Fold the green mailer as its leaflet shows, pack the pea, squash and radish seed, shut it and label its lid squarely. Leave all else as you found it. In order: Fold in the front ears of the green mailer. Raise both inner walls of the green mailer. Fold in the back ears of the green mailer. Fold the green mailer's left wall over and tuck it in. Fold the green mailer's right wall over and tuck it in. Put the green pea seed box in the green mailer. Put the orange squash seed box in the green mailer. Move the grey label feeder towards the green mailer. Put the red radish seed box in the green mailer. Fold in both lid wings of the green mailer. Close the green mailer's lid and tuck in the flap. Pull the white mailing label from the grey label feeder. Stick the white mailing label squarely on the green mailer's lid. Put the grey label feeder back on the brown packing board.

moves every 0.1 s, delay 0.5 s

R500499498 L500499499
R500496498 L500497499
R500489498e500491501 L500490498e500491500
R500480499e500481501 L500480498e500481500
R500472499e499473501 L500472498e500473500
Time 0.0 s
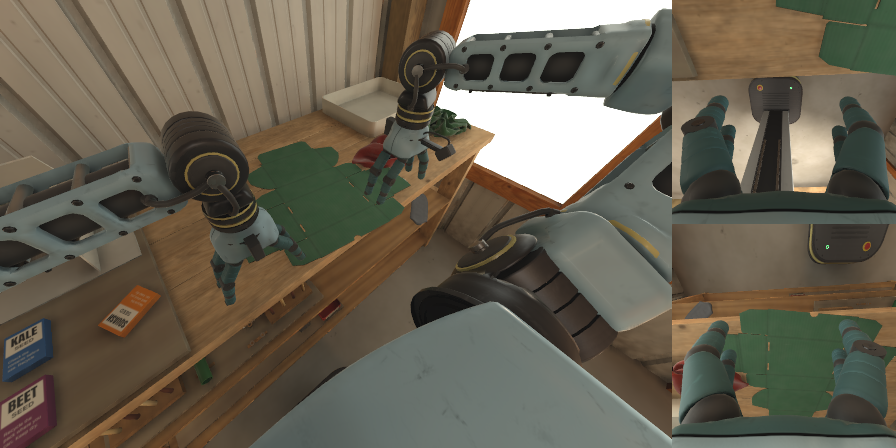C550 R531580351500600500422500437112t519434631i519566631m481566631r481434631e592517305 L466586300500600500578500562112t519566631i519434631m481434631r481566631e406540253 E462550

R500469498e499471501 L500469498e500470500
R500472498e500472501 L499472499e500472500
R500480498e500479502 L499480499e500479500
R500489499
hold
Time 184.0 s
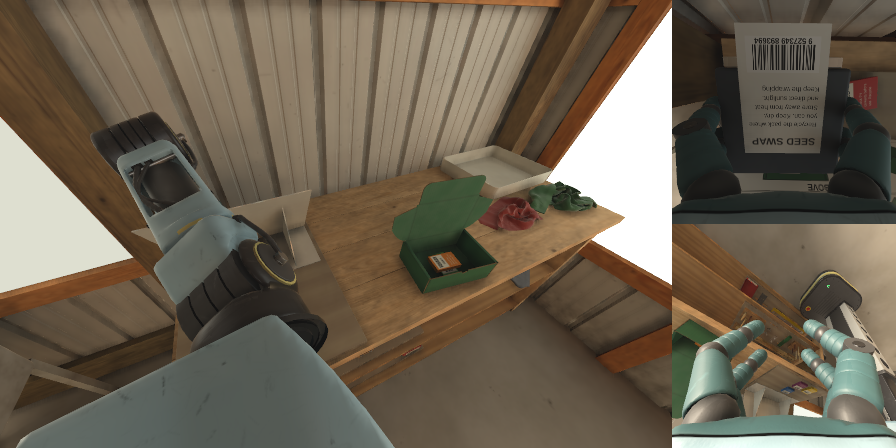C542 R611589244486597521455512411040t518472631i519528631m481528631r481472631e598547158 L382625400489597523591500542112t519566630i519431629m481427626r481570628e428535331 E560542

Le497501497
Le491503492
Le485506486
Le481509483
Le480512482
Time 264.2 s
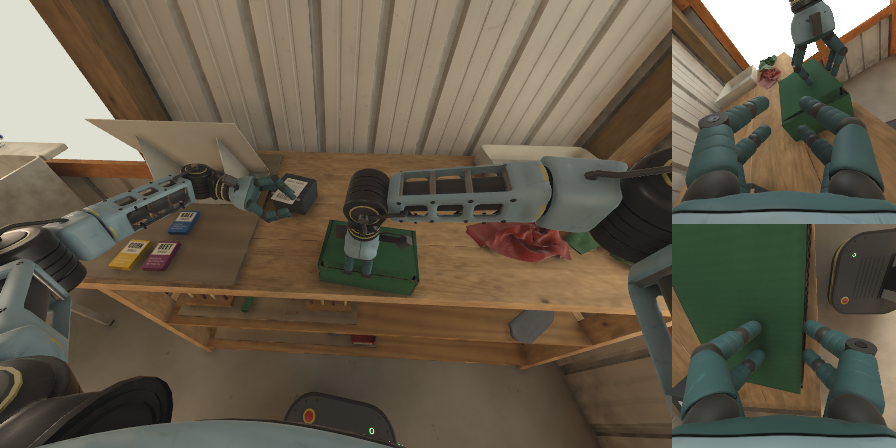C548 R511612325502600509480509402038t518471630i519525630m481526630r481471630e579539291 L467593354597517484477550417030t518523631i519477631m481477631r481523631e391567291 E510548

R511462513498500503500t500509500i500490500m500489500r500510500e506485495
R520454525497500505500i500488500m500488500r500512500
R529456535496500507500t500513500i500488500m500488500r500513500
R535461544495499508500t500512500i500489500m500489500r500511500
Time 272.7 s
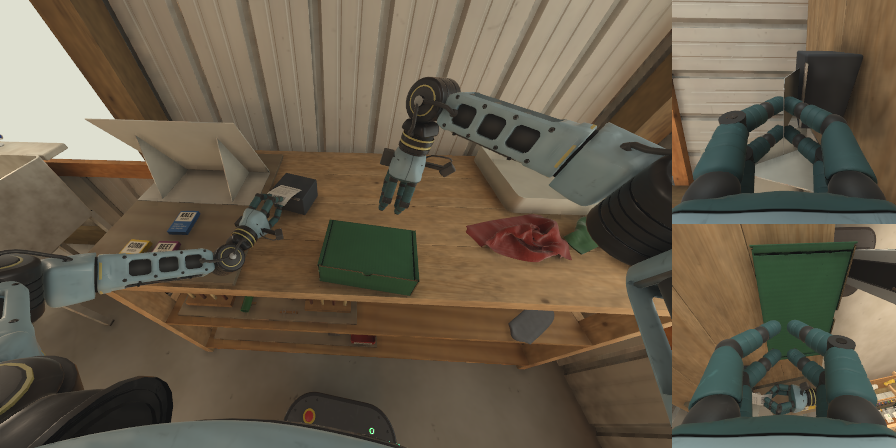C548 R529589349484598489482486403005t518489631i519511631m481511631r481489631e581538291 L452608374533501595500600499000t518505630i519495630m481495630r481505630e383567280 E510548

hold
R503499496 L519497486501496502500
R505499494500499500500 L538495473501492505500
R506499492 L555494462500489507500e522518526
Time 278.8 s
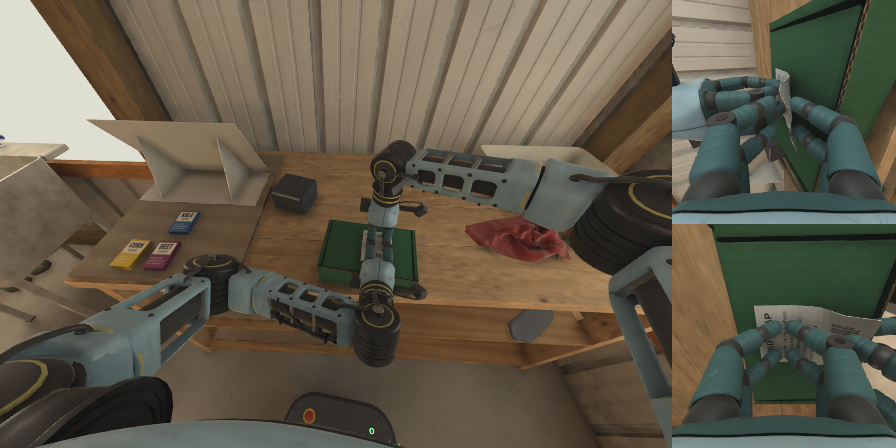C547 R524613344500600501483501401003t518490631i519509631m481509631r481490631e579544293 L521609327516542589493591459013t518514630i519485631m481486631r481519631e440595301 E510548

Rt500493502i500506502r500493502 L496499479t500495499i500507498m500505499r500490496
L496499479t500498500i500502500m500500501r500495498
Ri500500501m500499501 L497499482t500500501i500500501m500498501r500498499
Ri500495500m500495500r500495502 L498499485t500501500i500498500m500497501r500499499
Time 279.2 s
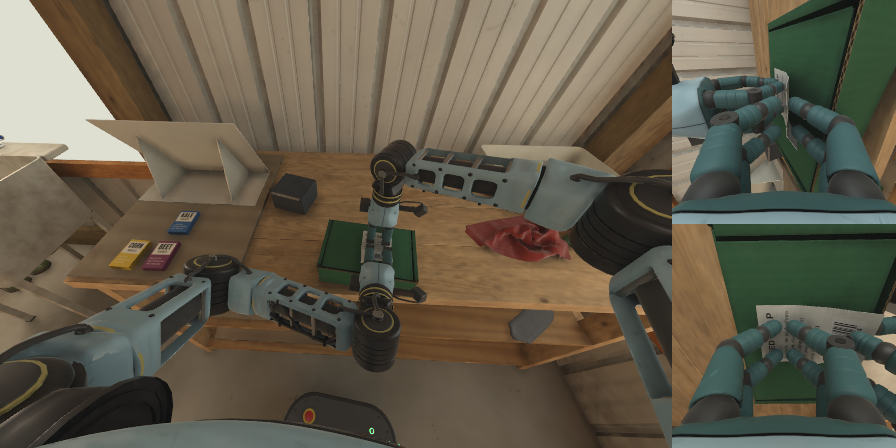C547 R524613343500600500483500401006t519491631i519513632m481513632r481492631e579544292 L521610324516541590493591459000t518508628i519495627m481496627r481512629e440595301 E510548

Rt500499500i500494498m500493498r500499500 Lt500499500i500499501m500498502r500497499
Rt500505498i500486495m500486495r500508497 L499498490i500499501m500498502r500498499
Rt500506497i500484494m500484494r500509496 Li500499501r500498499
Rt500506498
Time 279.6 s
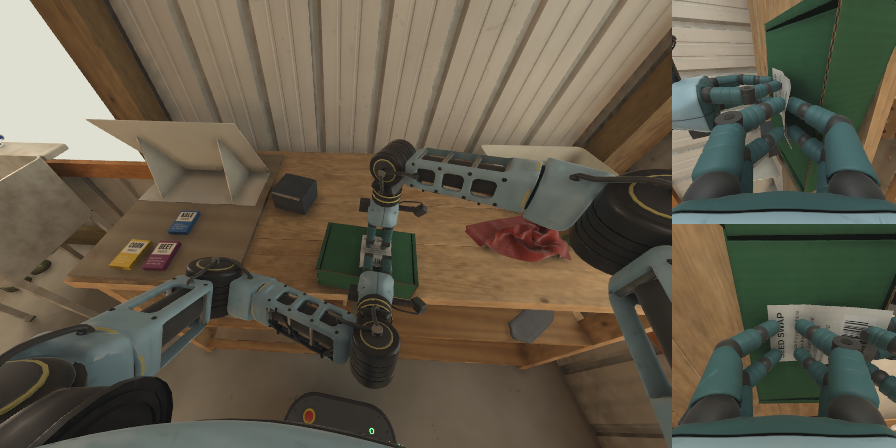C547 R524612343500600499484499401017t519488631i519521633m481521633r481489631e579544292 L520610321516541590493591460000t518509630i519494629m481495628r481513631e441596300 E510548

Li500500501
Rt500501500 Lr500498499
Rr500501500 Lt501504499i500493501m500492501r500503500
Ri500493498
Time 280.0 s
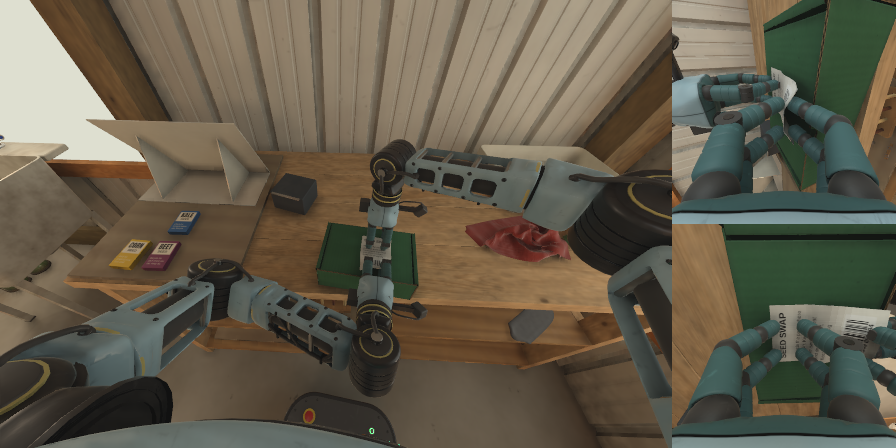C547 R524613342500600498484498401012t519491630i519520632m481520632r481494629e579544293 L520610320516540590493591460001t518510631i519493630m481493630r481513631e441596300 E510548

hold
Rm500496499 Lt500503500i500496500m500496500r500503500
L500500495499502498500t500514500i500486500m500486500r500514500
L501499487499504496500t500525500i500475500m500475500r500525500
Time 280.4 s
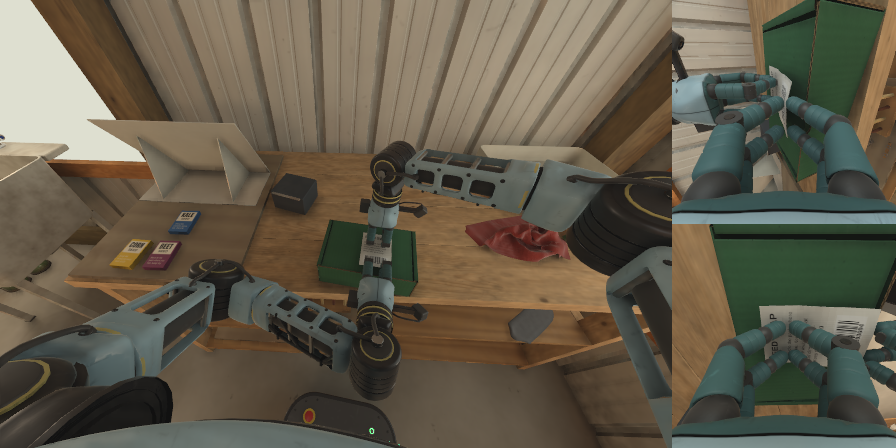C547 R524613343500600499483499401002t519494629i519513630m481510629r481497628e579544293 L520610318516541590493591460003t518510631i519491630m481491630r481512631e442597300 E510548

R501506499t500499501i500494499m500497500r500501500 L507500482498508493500t500532500i500466500m500466500r500534500
R500504494t500495502i500498501m500501501r500495502 L514502483498512490500t500542499i500462500m500462500r500538500e492500500
R499503492t500490502i500503501m500506501r500489502 L520504486497515488500t500527499i500470499m500470499r500530499
Rt500492502i500502501m500505501r500490502 L522504488497517486500t500515499m500482499r500518499
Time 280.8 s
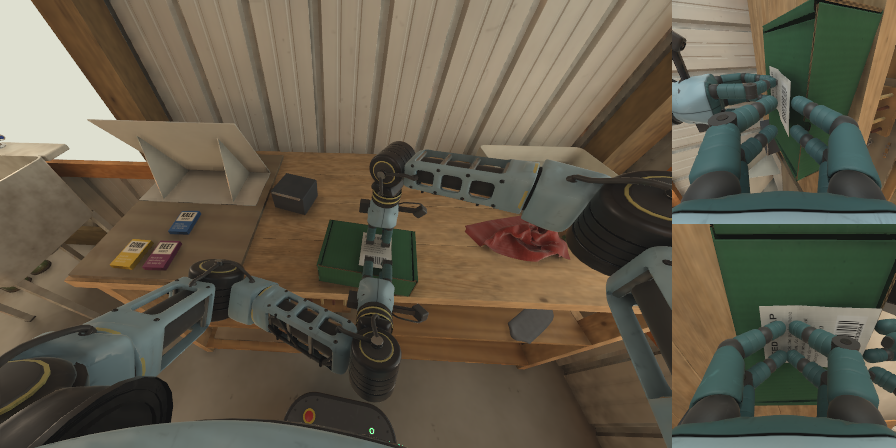C547 R524613343500600499483499401002t519494629i519513630m481510629r481496628e579544293 L520610318517541590493591460026t519521631i519479631m481478631r481522631e442597300 E510548

Rt500487502i500510502m500511502r500484502 L522503488497518486500
Rt500489503m500509503r500486503 L521503487497518486500
Rt500484502i500515502m500514502r500482502 L519502488497519486500
Ri500511501 L517502489497519486500i500499500
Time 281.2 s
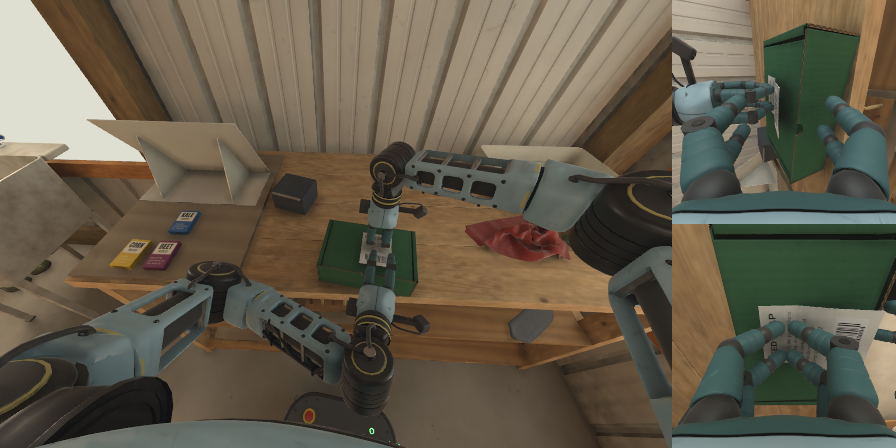C547 R524613342500600500483500401002t519492629i519511629m481510629r481494629e580544292 L523610313529540587497591459103t519562631i519442632m481442632r481558632e440597299 E510548

Rt500483501i500513500m500514500r500482501 L515501490497519486500e474491503
Rt500485501i500510500m500511500r500484501 L512500490496519486500e473488504
Rt500485501i500506500m500509500r500484501 L509500491496520487500
Rt500485501i500501500m500502500r500484500 L505499491496520488500
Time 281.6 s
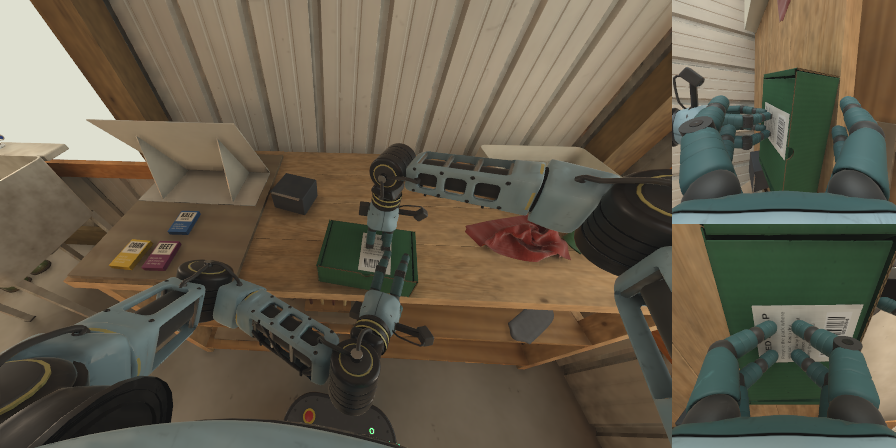C547 R524613341500600500483500401020t519483630i519519631m481518631r481483630e581543292 L530611309550537578502590456112t519566631i519435631m481434631r481566631e435597299 E510548

Rt500489501m500499500r500488501 L501499492496520489500
R501504499t500498500i500495499m500494499r500501500 L497498493496521489500
R500504498t500501500i500498499m500497499r500504500 L492497494497521490500
R500504497t500506500i500493499m500492499r500510500 L487496495497522491500
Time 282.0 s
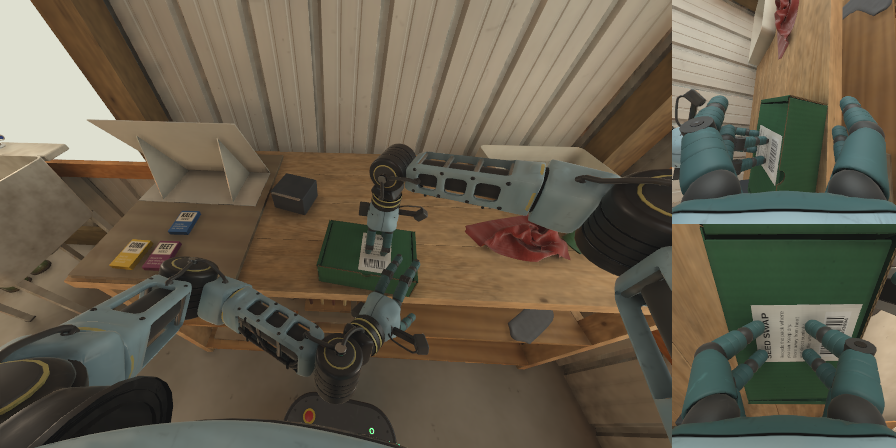C547 R524613341500600501483501401045t519470630i519531631m481532631r481470630e581543292 L535611306569531566507588452112t519566631i519434631m481434631r481566631e427594300 E510548

R500504495t500504500i500496499m500496499r500508500 L481496495497522493500e456476491
R500504493t500501500i500502500m500501500r500505500 L476496496497522494500e455475487
R499504492t500495501i500510501m500510501r500498501 L469496497497523496500
R499504492t500498501i500508501m500508501r500501501 L463495499497523498500
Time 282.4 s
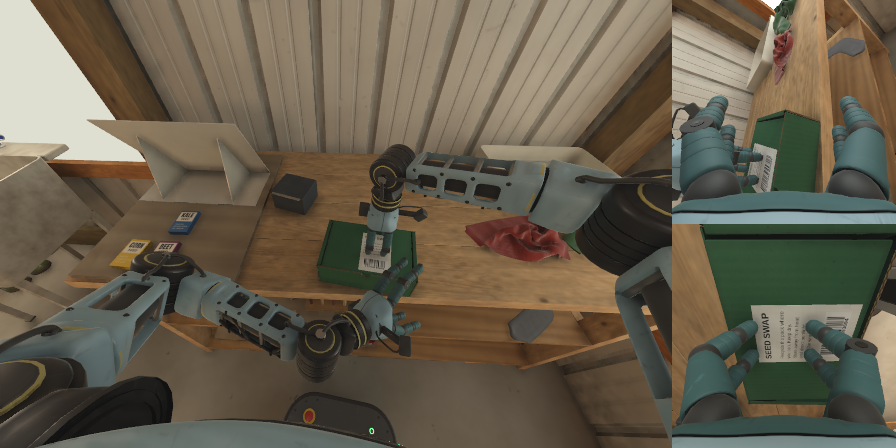C547 R524613341500600501483501401047t519466630i519529631m481530631r481463630e581543292 L535610303584524548506585448112t519566631i519434631m481434631r481566631e417590299 E510548

R500504492t500493501i500513501m500513501r500495501 L455496501498523502500
R500504493t500497500i500507500m500507500r500499500 L449497503498523505500
R500504493t500492500i500509500m500509500r500495500 L443498505499522508500
R500504494r500498500 L439498506498520511500
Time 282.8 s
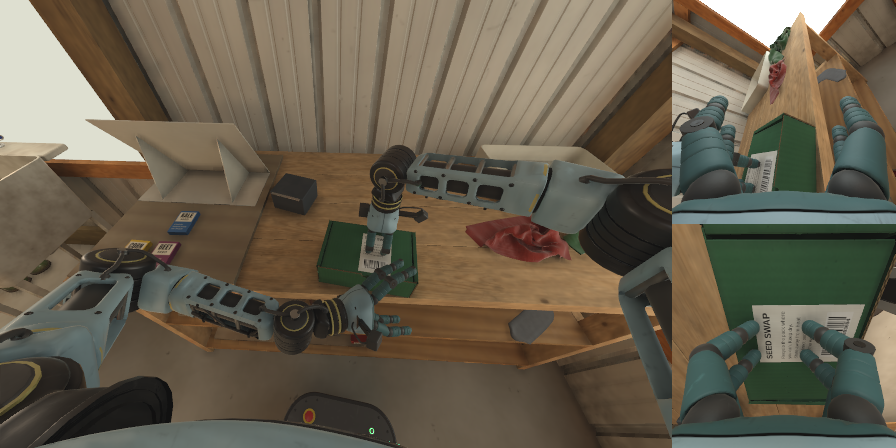C547 R523613339500600502483502401050t519464631i519531631m481531631r481462631e582543291 L528609301595518524498583444112t519566631i519434631m481434631r481566631e403583295 E510548

R500504494t500491500i500507500m500508500r500495500 L436497507499518514500
R500504495i500503500m500504500 L434497508499516516500
R500503495t500490500i500505500m500505500r500494500 L434498509498514518500
R501503495m500503500r500496500 L434500511498511520500
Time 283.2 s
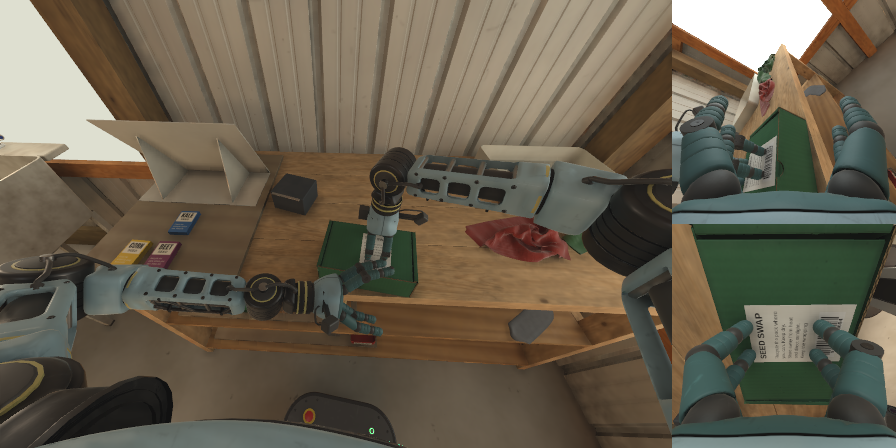C547 R523613338500600502483502401065t519459631i519540631m481540631r481457631e583543291 L515608301597522504484581444112t519566631i519434631m481434631r481566631e389575286 E510548

R501503495t499489499i500506500m500505500r500494500 L436501512498509521500
R501503496t499490499 L438501512499507522500
R501503496 L451501510499505518500
R501503496t501500500r500498500
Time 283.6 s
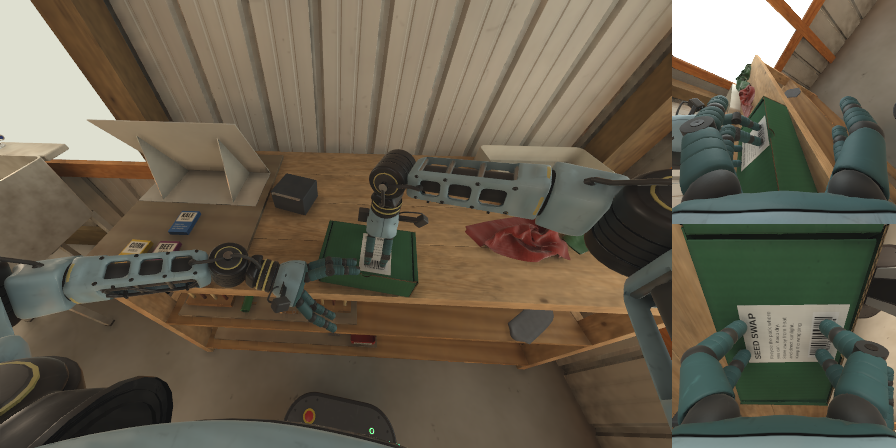C547 R523614336501600502483502401079t519451631i519546631m481547631r481450631e583543291 L492608303591539485459575448112t519566631i519434631m481434631r481566631e380563277 E510548

R501495497t501507501i500493500m500494500r500508501 L486500503
R502483498t500513502i500486501m500486501r500517502
R508467503496500503500t500515502i500481500m500481500r500523501
R515452508494500507500t500501500i500506500m500506500r500497500
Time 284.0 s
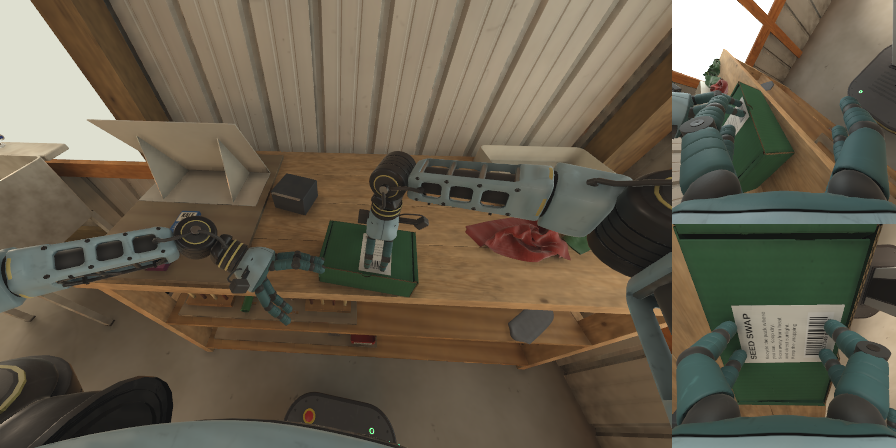C547 R523614335500600502483502401093t518441630i519551631m481550631r481446631e584543291 L474608306580556478441564451112t519566631i519434631m481434631r481566631e376556269 E510548

R522445513492500511500i500512499m500512499
R525444515491499513500r500488499
R523453514492499512500
R517467510
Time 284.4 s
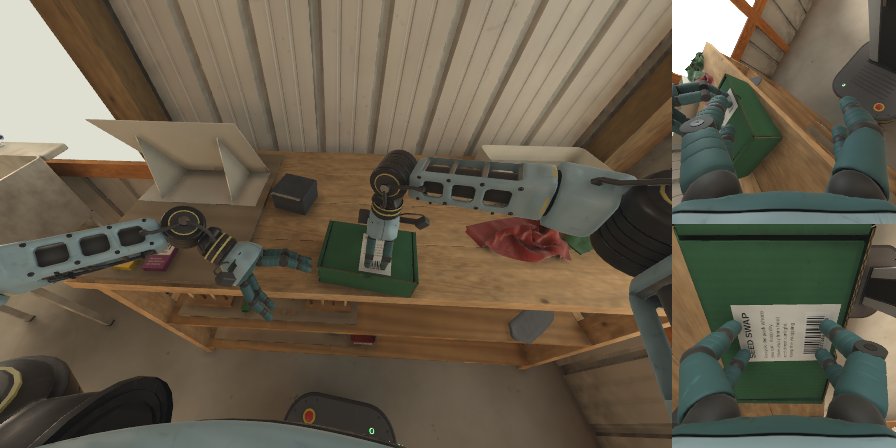C548 R524608335499600499483499401066t519455632i519537632m481537632r481462632e585541290 L472608306578558477439562451112t519566631i519434631m481434631r481566631e376556267 E510548

R510481505497499505500
hold
hold
hold
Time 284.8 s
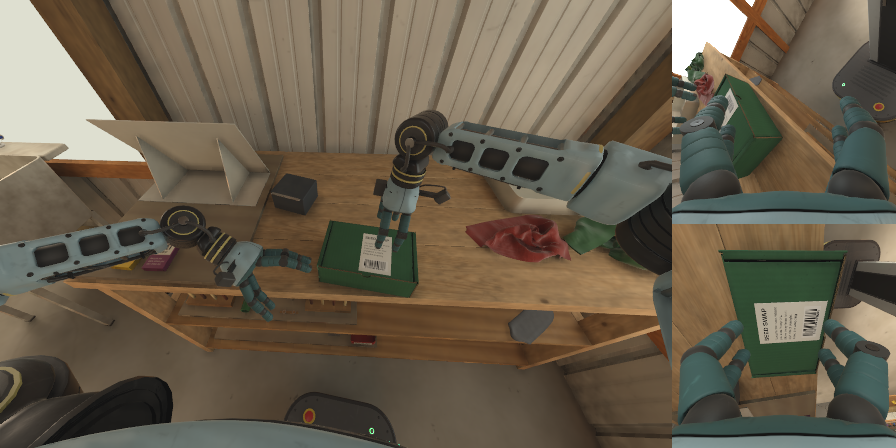C547 R529594339488599492484490402084t519449631i519550631m481550631r481450631e588538288 L472608306578559477439562451112t519566631i519434631m481434631r481566631e376556268 E510548

R501499499
hold
hold
hold
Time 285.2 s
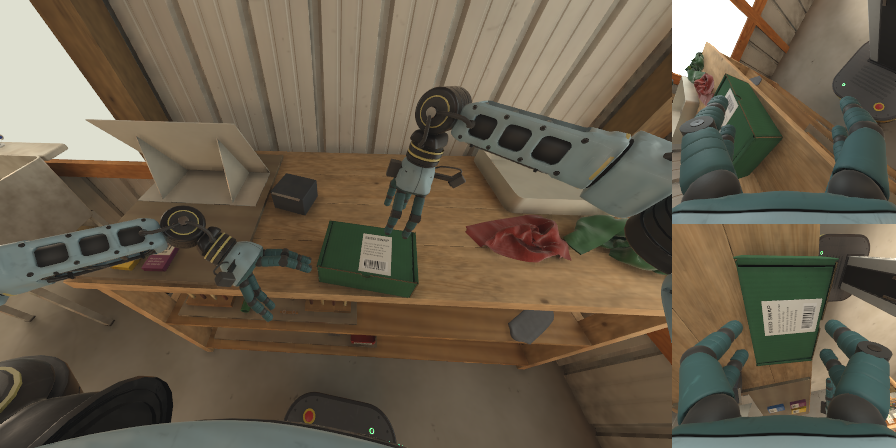C548 R532589340484598489486486402085t519449631i519551631m481551631r481449631e589538287 L472608306578558477439562451112t519566631i519434631m481434631r481566631e376555268 E510548

hold
R502500498
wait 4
R501499499 L501499499
R501494499e498491500 L501494499e500495501
R501485499e498483500 L501485499e500487501
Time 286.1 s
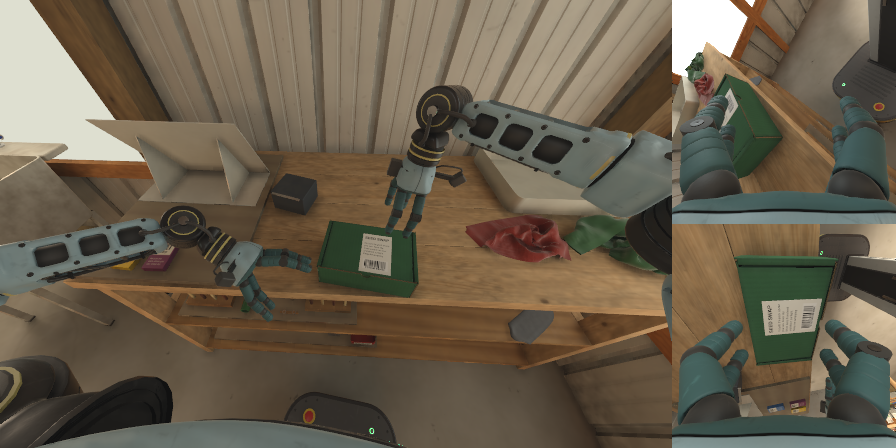C548 R532589340484598489486486402085t519449631i519551631m481551631r481449631e589538287 L472608306578558477439562451112t519566631i519434631m481434631r481566631e376556268 E510548

R500475499e498475500 L501475499e500479500
R500467498e498471500 L500467498e500473499
R501467498e498471501 L500467498e500472500
R501468498e499471501 L500469499e500472500
R501471499e499472501 L501471499e501472501
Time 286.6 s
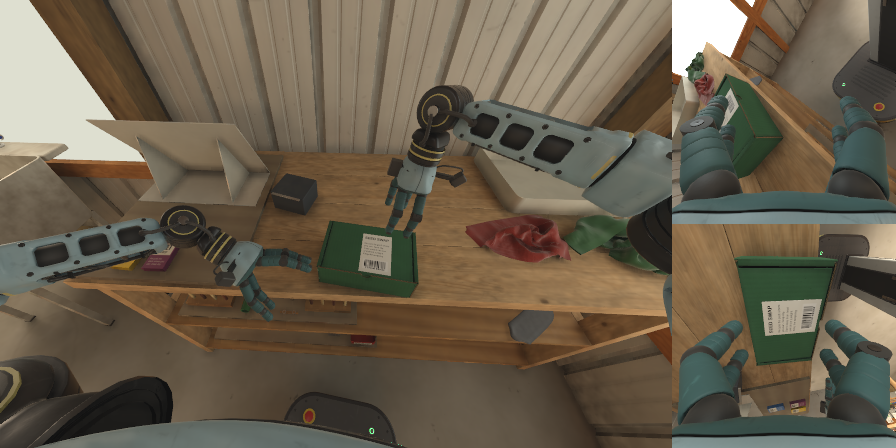C548 R532589340484598489486486402085t519449631i519551631m481551631r481449631e589538287 L472608306578558477439562451112t519566631i519434631m481434631r481566631e376556267 E510548

R501471499e499471501 L501471499e501471502
R501475499e499472501 L501474499e501471503
R501482498e499479501 L501481499e501477503
hold
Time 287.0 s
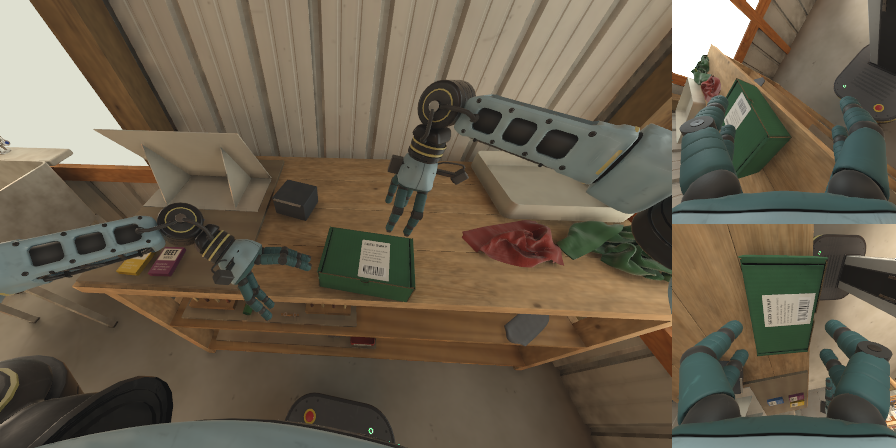C547 R532587340484598489486486402085t519449631i519551631m481551631r481449631e589537287 L472606306578559477439562451112t519566631i519434631m481434631r481566631e376556267 E510548

L501496499
hold
hold
hold
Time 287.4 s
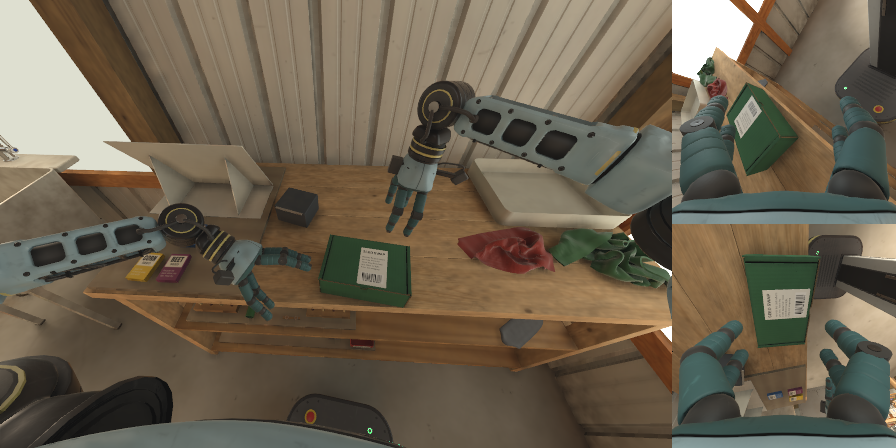C547 R532589340484598489486486402085t519449631i519551631m481551631r481449631e589537287 L472608306578558477439562451112t519566631i519434631m481434631r481566631e376556267 E510548

hold
B500501499
B498503495
B495508488
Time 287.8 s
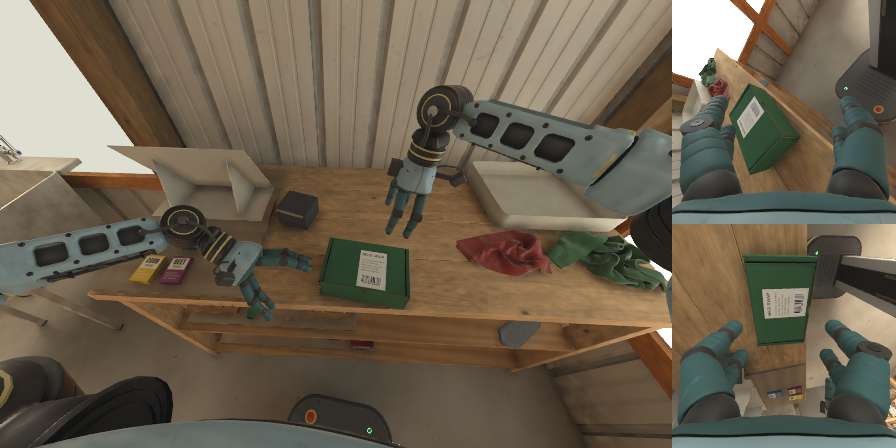C548 R532589340484598489486486402085t519449631i519551631m481551631r481449631e589537287 L472608306578558477439562451112t519566631i519434631m481434631r481566631e376555268 E510548

B492513479
B489519471
B486524463
B483530456
B481534448
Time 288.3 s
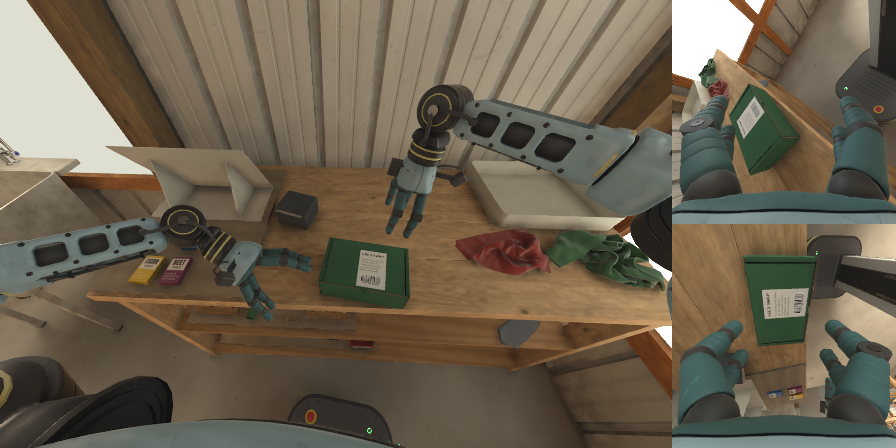C548 R532589340484598489486486402085t519449631i519551631m481551631r481449631e589537287 L472608306578559477439562451112t519566631i519434631m481434631r481566631e375555266 E510548

B479538442
B477542436
B475546430
B474550425
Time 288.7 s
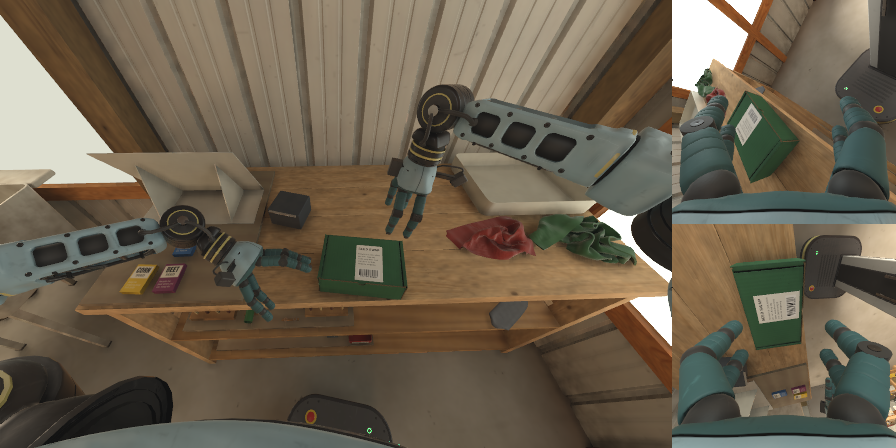C548 R532589340484598489486486402085t519449631i519551631m481551631r481449631e589537289 L472608306578559477439562451112t519566631i519434631m481434631r481566631e376555266 E510548

R499499499 B473553421
B472555418
B471556415
B470558413
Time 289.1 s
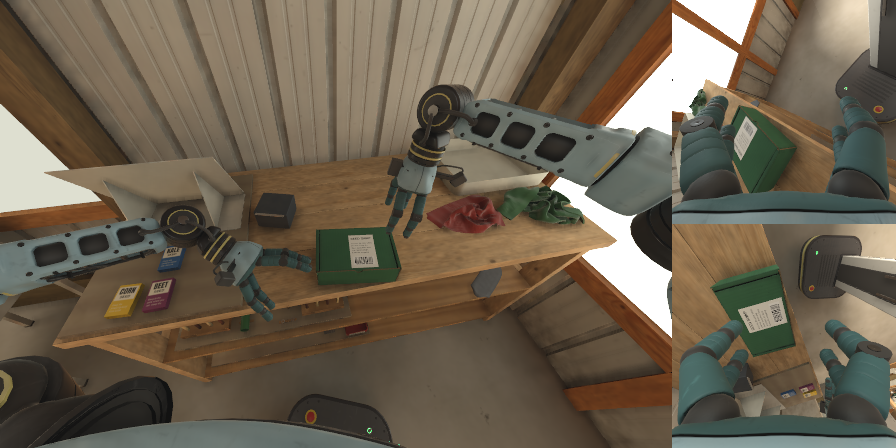C548 R532589340484598489486486402085t519449631i519551631m481551631r481449631e588537287 L472608306578559477439562451112t519566631i519434631m481434631r481566631e375555267 E510548

B469559411
B469559411
B470559411
B470559413
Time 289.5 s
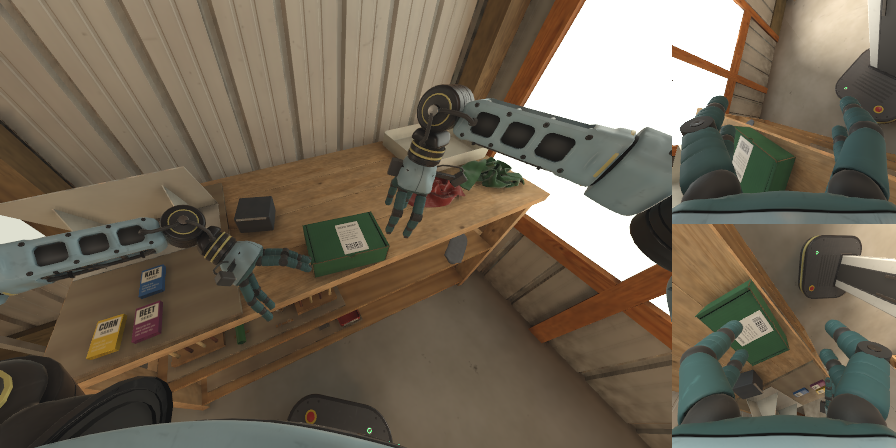C547 R532589340484598489486486402085t519449631i519551631m481551631r481449631e589537287 L472608306578559477439562451112t519566631i519434631m481434631r481566631e376555268 E510548

B471557414
B472555417
B473553420
B473550425
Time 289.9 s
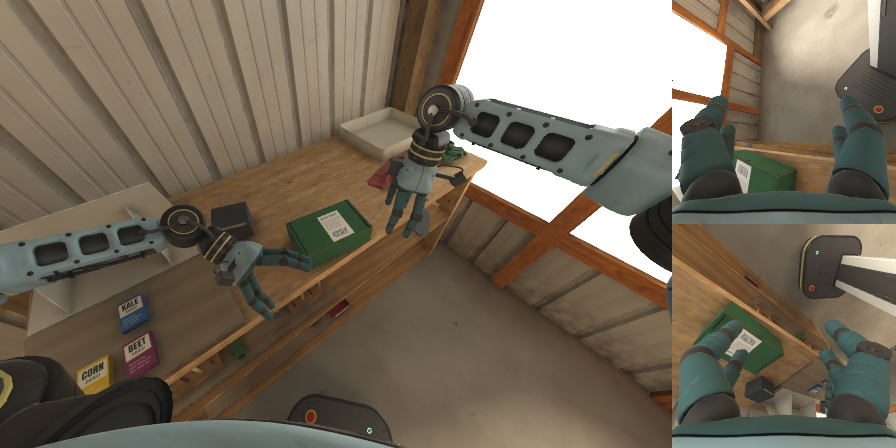C547 R532589341484598489486486402085t519449631i519551631m481551631r481449631e589537287 L472608306578559477439562451112t519566631i519434631m481434631r481566631e376555268 E510548

B475546430
B477543435
B479539441
B481535447
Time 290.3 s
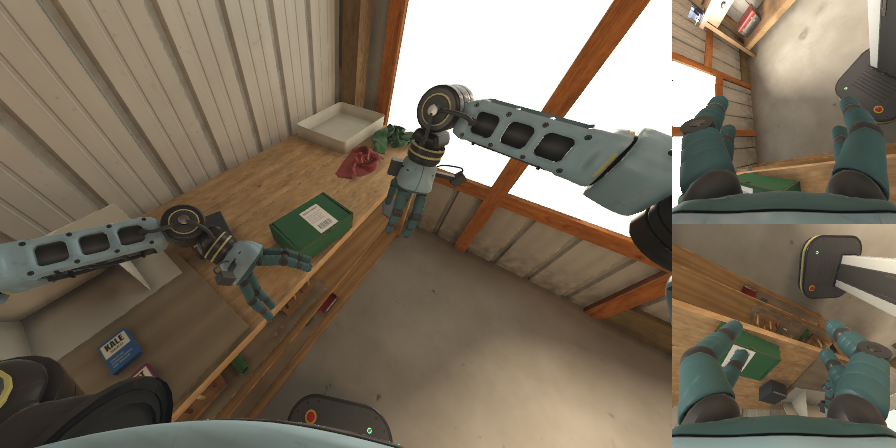C547 R532589341484598489486486402085t519449631i519551631m481551631r481449631e589537287 L472608306578558477439562451112t519566631i519434631m481434631r481566631e376555268 E510548

B483530454
B486525462
B488519470
B491514478
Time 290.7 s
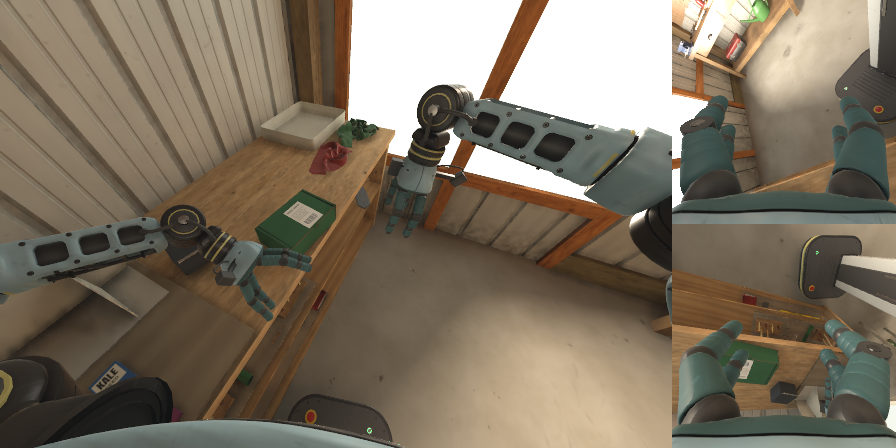C547 R532589341484598489486486402085t519449631i519551631m481551631r481449631e590537290 L472608306578558477439562451112t519566631i519434631m481434631r481566631e377555267 E510548

B494509486
B498504494
hold
hold
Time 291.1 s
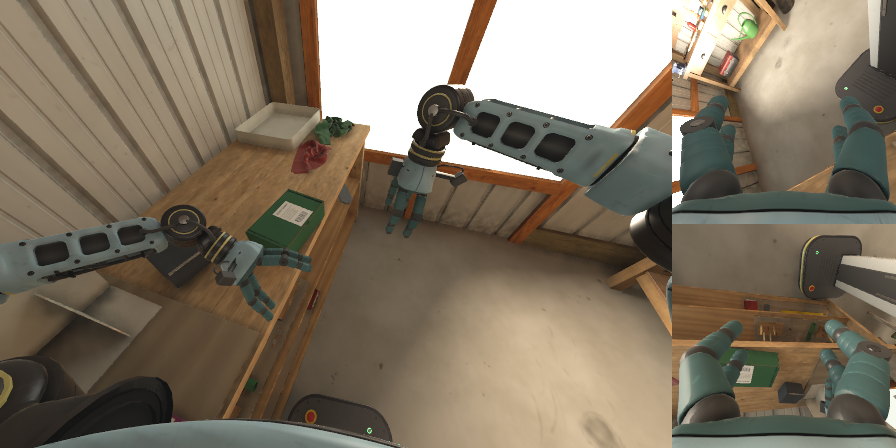C547 R532589341484598489486486402085t519449631i519551631m481551631r481449631e590537287 L472608306578558477439562451112t519566631i519434631m481434631r481566631e377555268 E510548

hold
hold
hold
E508499
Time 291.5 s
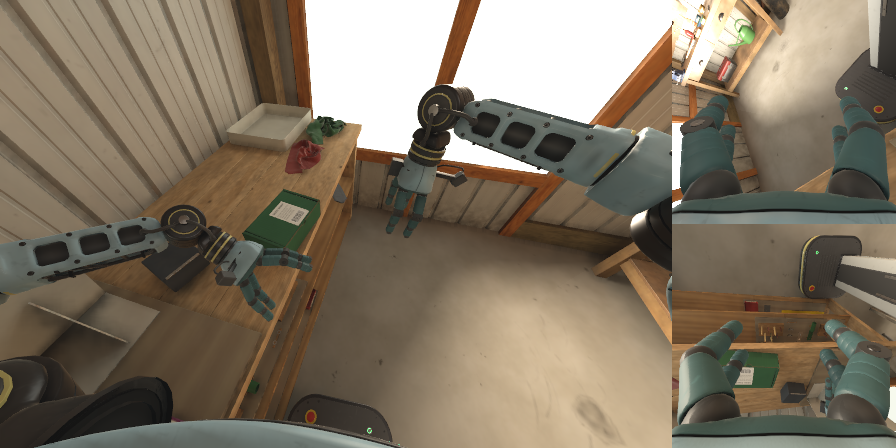C548 R532589340484598489486486402085t519449631i519551631m481551631r481449631e589537287 L472608306578558477439562451112t519566631i519434631m481434631r481566631e376555268 E510548

E530497
E564493
E599488
E625485
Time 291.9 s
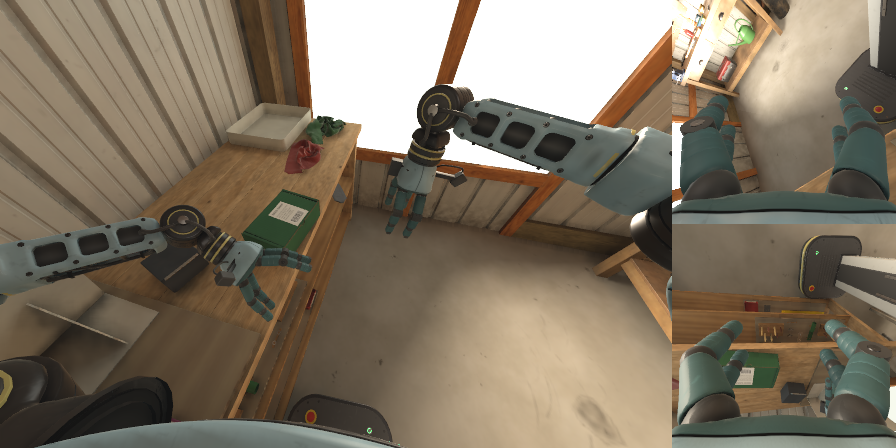C547 R532589340484598489486486402085t519449631i519551631m481551631r481449631e589537287 L472608306578558477439562451112t519566631i519434631m481434631r481566631e376555268 E510548

E636483
E630484
E608487
E573491
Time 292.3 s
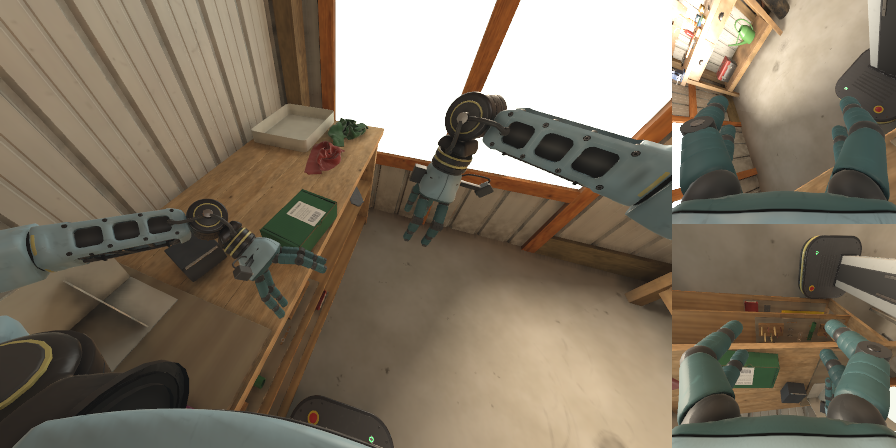C546 R552589331482598492467486407085t519449631i519551631m481551631r481449631e598537267 L487609309572558462430562464112t519566631i519434631m481434631r481566631e385556291 E521547

hold
hold
hold
hold
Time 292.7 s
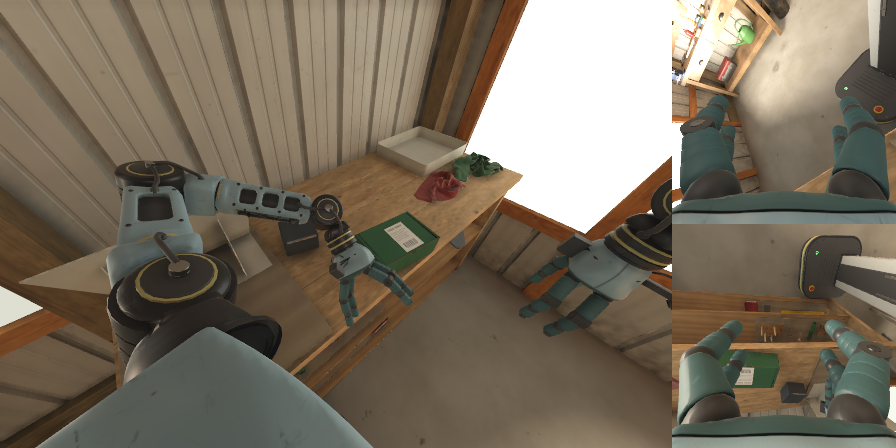C542 R595590289481598502424486437085t519449631i519551631m481551631r481449631e602538211 L528610304542558431422562505112t519566631i519434631m481434631r481566631e431557340 E552543

hold
hold
hold
Lt500503499i500497499m500497499r500503499
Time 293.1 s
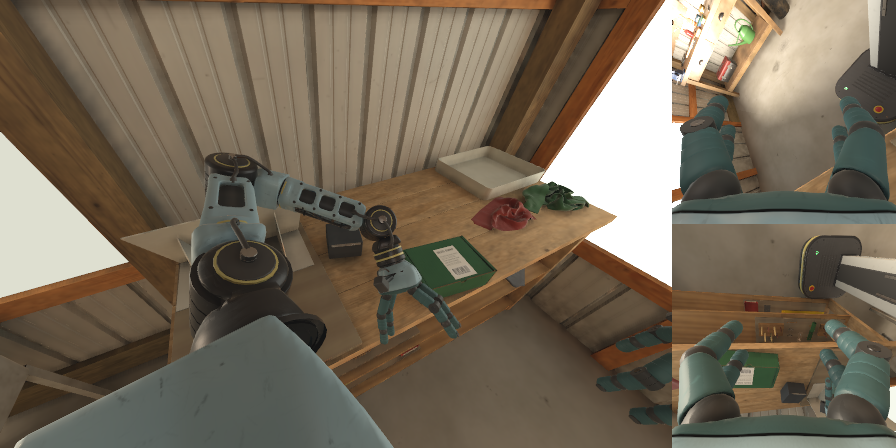C541 R602591275481598505416486448085t519449631i519551631m481551631r481449631e598539197 L537610299532558426423562515112t519566631i519434631m481434631r481566631e446557348 E560542

Lt500511495i500489495m500489495r500511495
Lt500521488i500479488m500479488r500521488
Lt500523484i500476484m500476484r500524484
Lt500517487i500482486m500482486r500518486
Lm500490491r500510491
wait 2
L497501520503497504500t500498502i500501501m500502501r500497502
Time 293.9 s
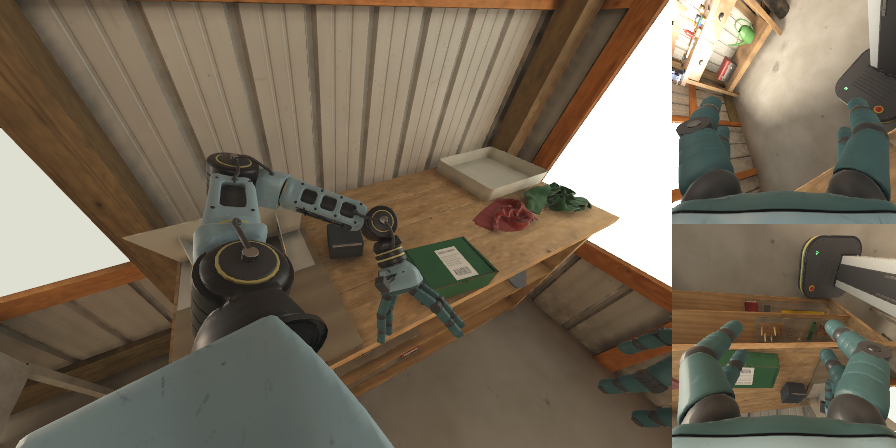C541 R602591275481598505416486448085t519449631i519551631m481551631r481449631e598539197 L537610299532558426423562515112t519582623i519420624m481420624r481580624e446557348 E560542

L495503541506494507500t500487509i500513508m500513508r500487509
L493504560508492511500r500487509
L492505568509491512500t500489507i500510506m500511507r500489507
L491505571509491513500t500497501i500503501m500504502r500497501
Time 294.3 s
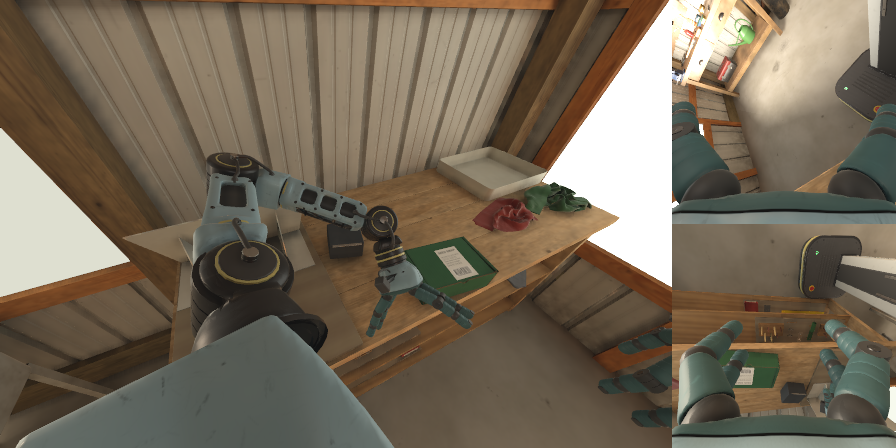C541 R602591275481598505416486448085t519449631i519551631m481551631r481449631e598539197 L537610299532558426423562515112t519594613i519409616m481406614r481593614e446557348 E560542

L491505572510491513500t500498501i500502501m500504502r500499500
L491505572510491513500t500497502m500503502r500498501
L490505571510490513500t500497502
L487506571510490513500
